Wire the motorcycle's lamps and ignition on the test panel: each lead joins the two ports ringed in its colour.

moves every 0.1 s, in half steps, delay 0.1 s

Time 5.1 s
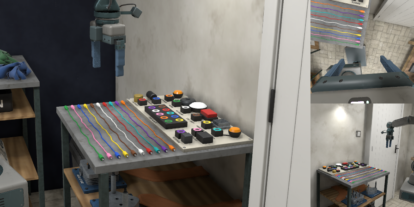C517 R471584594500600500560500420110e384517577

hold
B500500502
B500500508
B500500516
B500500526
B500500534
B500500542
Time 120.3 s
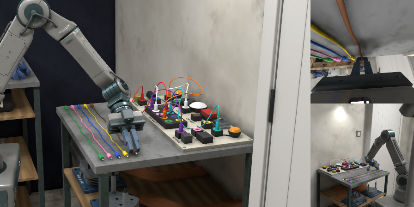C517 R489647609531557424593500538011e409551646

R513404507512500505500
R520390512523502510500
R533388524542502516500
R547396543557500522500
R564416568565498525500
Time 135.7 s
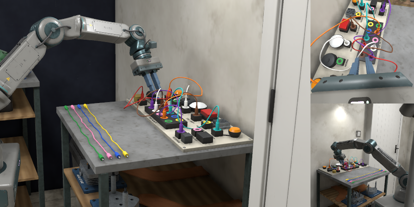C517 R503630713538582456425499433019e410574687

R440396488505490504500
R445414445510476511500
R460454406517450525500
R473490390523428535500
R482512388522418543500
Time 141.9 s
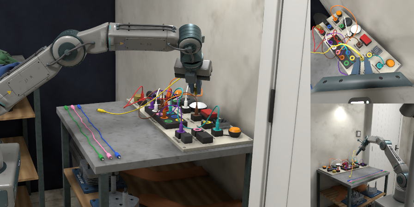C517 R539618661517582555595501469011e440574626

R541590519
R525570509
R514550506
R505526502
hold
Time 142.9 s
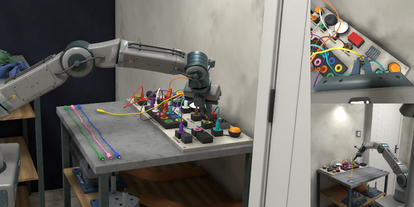C517 R547636665522581554592501460011e446583629

R500516500499500498500
R500520500
R500518500
R500518500
R500522500
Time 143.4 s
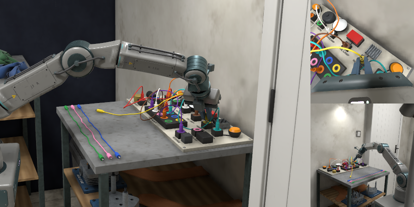C517 R547640665523581554592500460011e446583629

R500526500
R499532498
R499534498
R499528498
R499530498
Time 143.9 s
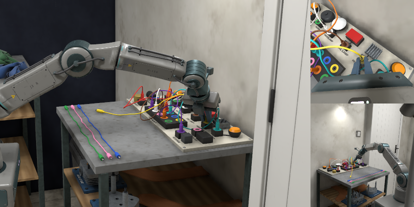C517 R547642665524580555592499460011e446583628

hold
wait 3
R499516498
R499506498
R499502498
R499498498496500502510
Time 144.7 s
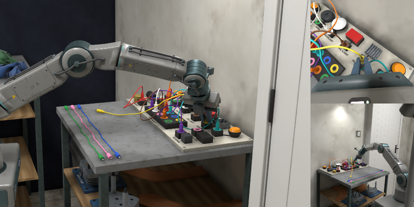C517 R547642665523581554592500460011e446583628

R499498498498500501508
hold
hold
R498498501
R495488494
R492474484
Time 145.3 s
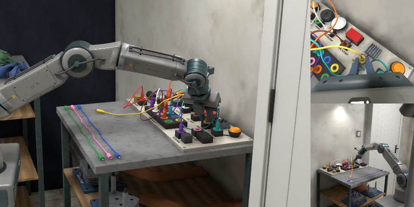C517 R547641665523581554592500460019e446583629

R483452468
R474434459
R458412454
R441400456498502501500
R418402473495506503500
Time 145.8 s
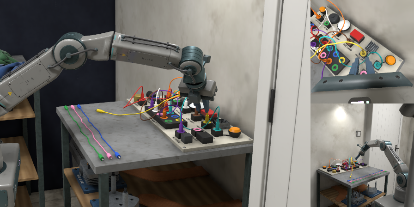C517 R540625656523581554592500460019e436570624

R401416495488514506500
R389444530473534518500
R386468554461552529500
R388490571452564538500
R393502576453568544500e462490596
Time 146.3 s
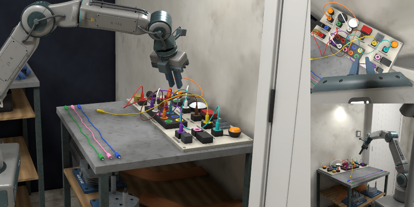C517 R514610660522593530578502437019e412551637

R396514581458572553500
R397520585464572557500
R398526582471572562500
R398530582479570565500
R401538583488570567500
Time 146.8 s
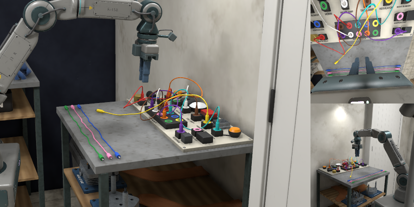C517 R490613678487599497532501405019e414555653

R405542583496570567500
R408548579506570569500
R411554575514570567500
R412562573519564558500
R417568570519554546500
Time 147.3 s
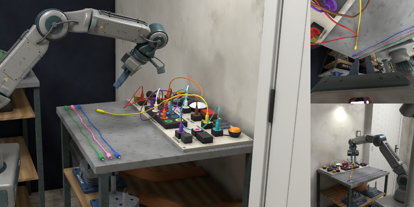C517 R466623698438576519471501404019e420562658

R435570556515534528500
R455568539507516514500
R473558523
R486544512
R496524502
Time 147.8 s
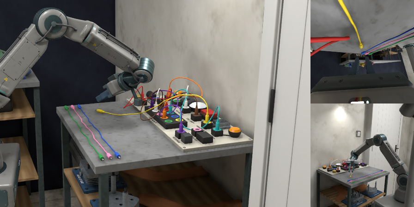C517 R451640710430557543447500415019e420562659

R500510500
hold
hold
hold
R502510499
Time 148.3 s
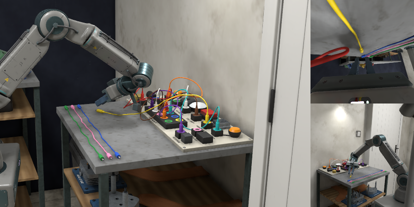C517 R450643710430557543447500415019e420562659

R504520498
R504530498
R502530499
R500522500
R498514501
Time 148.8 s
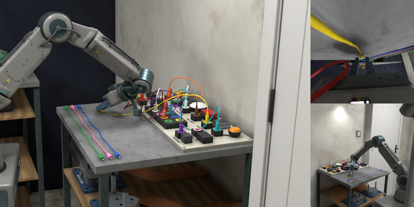C517 R451649710430557543447500415019e423565660

hold
R500502500
hold
R500500500500500500482
hold
hold
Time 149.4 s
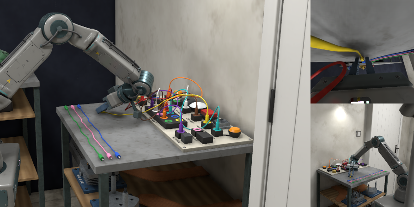C517 R451650710431557543447500415011e423565661

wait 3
R503486496
R504468491
R509444482498500496500e478476491
R516430474494498489500
R524420460481488467500
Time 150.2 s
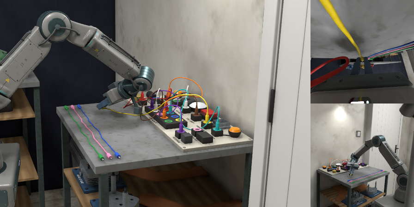C517 R452642707431559543447500415011e419561659

R535422446471476448500
R542430438470462432500
R548446432472450429500
R552458426478444428500
R555464424485444427500
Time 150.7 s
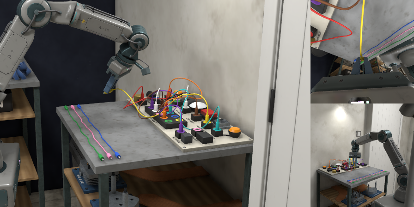C517 R461626695458589515469501405011e406551656

R561470421492444423500
R566474423498442422500
R570478426507442422500
R575480432514442427500
R575484445518448439500
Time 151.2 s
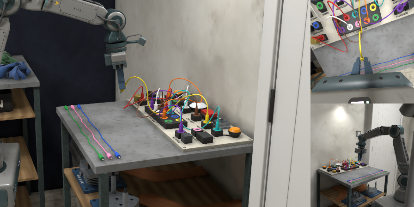C517 R478618675524597508524501403011e382540638

R575488459518452452500
R581494469516458462500
R603502478510468477500e572516499
R622516491504480491500
R622544505501490497500
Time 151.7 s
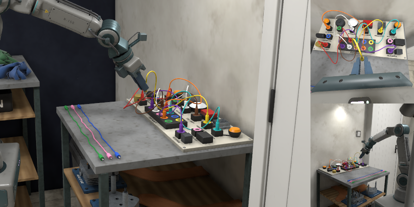C517 R497616666547582532556500417011e387540634

R602566515
R574574516
R552570514
R531554511
R518536509
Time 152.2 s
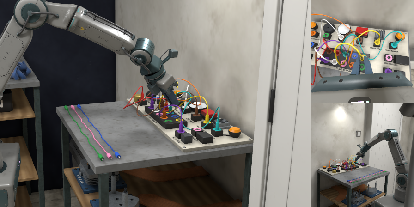C517 R522632669547581535559500420011e414552639

R506518503
R501506502
hold
hold
hold
R500506500
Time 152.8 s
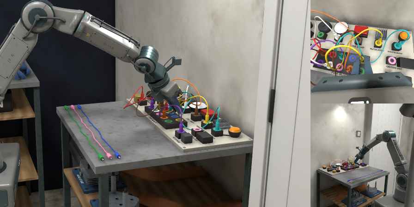C517 R523636670547581534559500419011e415553639

R502514499
R502520499
R500520500
R500520500
R500520500
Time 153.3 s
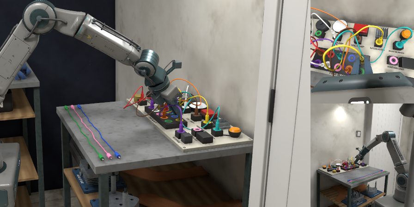C517 R523639670547581534559500420011e416554639

R500524500
R498528501
R498530501
R498524501
hold
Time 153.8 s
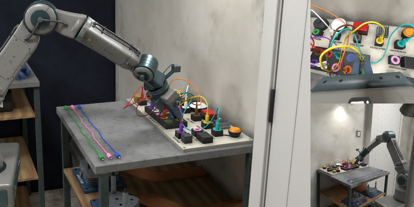C517 R524641670548580535559499419011e417554638

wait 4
R498514501
R498504501
R498500501
R498498501500498504510
R498498501501498502507
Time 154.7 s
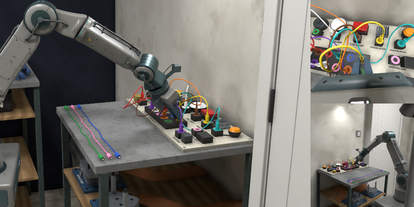C517 R524641670547581534559500419011e417554638

R499496498
R493486495
R485474488
R474456480
R463440472
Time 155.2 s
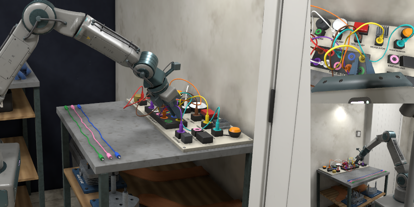C517 R522639669546581535560500420018e415553637

R451420462
R441408452499500503500
R433404440495494507500
R429412433489486513500
R434438424474470527500
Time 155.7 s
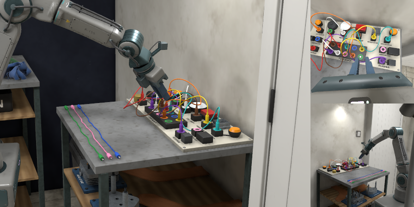C517 R508616656544583535562500421018e396543631

R442470418459454542500
R452502417446444548500
R456522415440442545500
R458534418434442538500
R460538422432440530500e521512532
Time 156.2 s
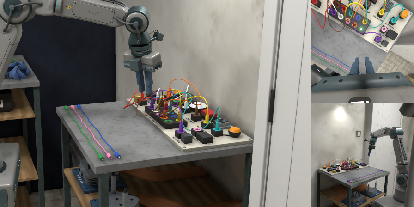C517 R494613636504600506589499454018e404546633

R460542426429440523500
R460542426427440515500
R461544430427442506500
R463548433428442501500
R466554439429444494500
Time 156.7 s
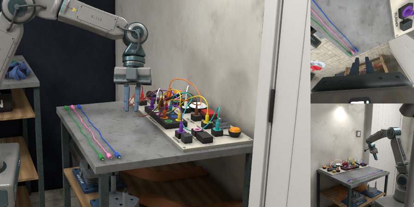C517 R484623617503585447600499503018e398544639

R469560444436448490500
R473568457457462491500
R479568468477478494500
R487558480
R494542492
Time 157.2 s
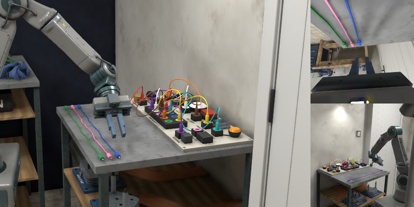C517 R477639605529558423594500535018e397544642

R497520499
R500508500
hold
hold
hold
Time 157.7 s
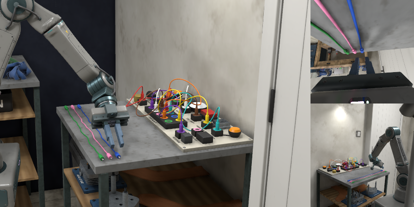C517 R476643604529558423594500535018e399545643

R503510501500498500500
R504520503500496500500
R504528503
R503530501
R500524500
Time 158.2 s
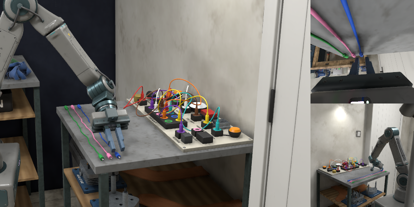C517 R477647605530558424593500537018e401546644

R500514500
R500506500
hold
hold
R500500500499500498482
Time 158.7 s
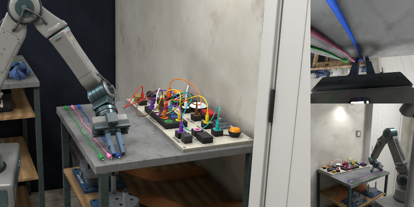C517 R477650605530558424593500537018e403548645

hold
R500500500500500500500
hold
hold
hold
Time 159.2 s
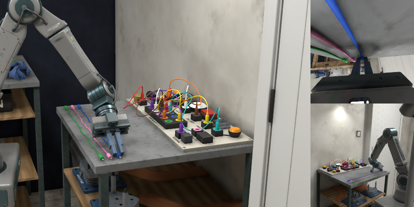C517 R477650605530557424593500537011e403548645

R500484500
R502466504
R505442506502500499500
R513424511505500502500
R526408520523500510500
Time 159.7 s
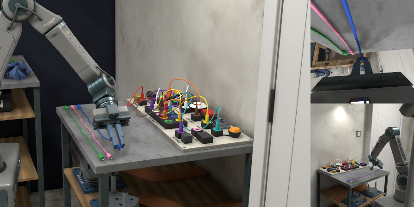C517 R479639606530559425593500537011e397544642

R543400532543500518500
R562410547565502525500
R579426561576502528500
R591448579584502531500
R593464594585508530500
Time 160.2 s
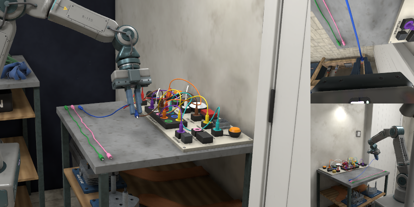C517 R495618619512593466594500535011e401545635

R583480604587524525500
R569490606584540519500
R549496612582550514500
R537502618579552509500
R528512628568556501500
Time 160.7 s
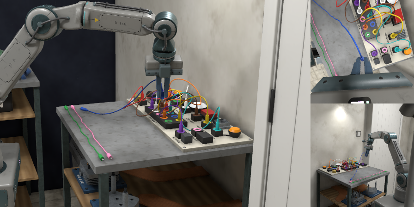C517 R511614647500593536600499503011e422557628

R522524635555560497500
R521546629532556497500
R526566611513548500500
R527580578503532501500
R523580549
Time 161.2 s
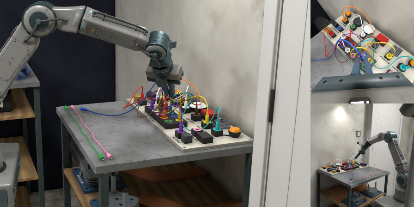C517 R516623674521581555593501463011e418554632

R516566523
R513548511
R505526506
R501510502
hold
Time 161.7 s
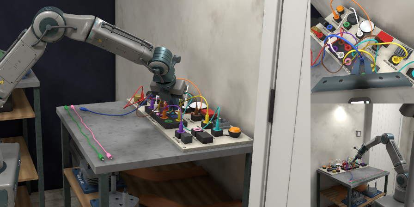C517 R520636679523581554592501460011e424558635

hold
hold
hold
R500502500
R502508499498500501500
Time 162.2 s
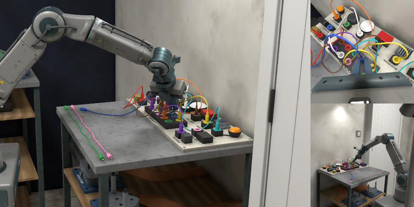C517 R520636679523581554592501460011e424558635

R502516499
R502520499
R499520498
R499518498
R500520500
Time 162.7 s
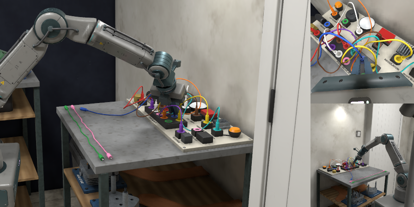C517 R520639679523581553592501460011e425559635

R500526500
R499532498
R499532498496500502500
R500532500
hold
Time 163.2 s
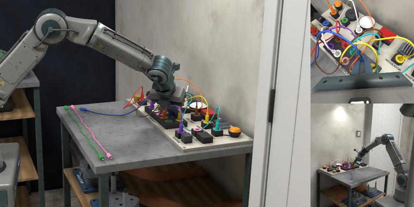C517 R520642679524580554592500460011e426560635

hold
hold
R499526498
hold
hold
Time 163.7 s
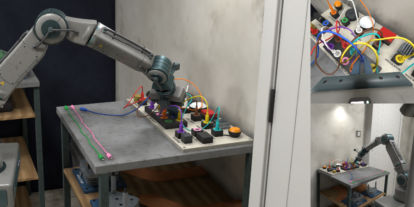C517 R520642679524580554592500460011e426560635

R499516498
R499506498
R499502498
R499500498496500502510
R499498498498500501507
R497496499
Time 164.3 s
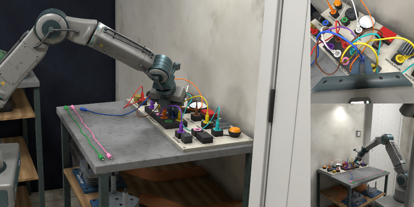C517 R520642678523581553592500460019e426560635

R496486493
R491472482
R484452470
R477436460
R468416451e452466489
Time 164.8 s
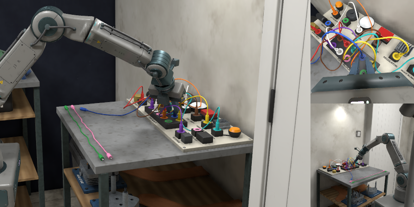C517 R518636675523582553592500460018e423557634

R456402446498500501500
R436396454495506503500
R418406473488516508500
R407444512473534518500
R403482543460550527500
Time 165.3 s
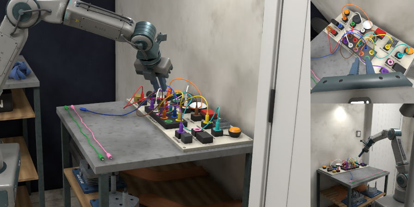C517 R505613664524584549590500456018e404546631

R407508564456562536500
R408516566457568543500
R411524567460570550500
R409530572465570554500
R411532571472570559500
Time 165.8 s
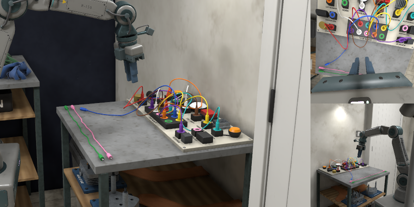C517 R479613679504600504550502413018e397545646

R412534570480568562500
R414536569488568565500
R413536572496570565500
R415538571505570567500
R417542570513570565500
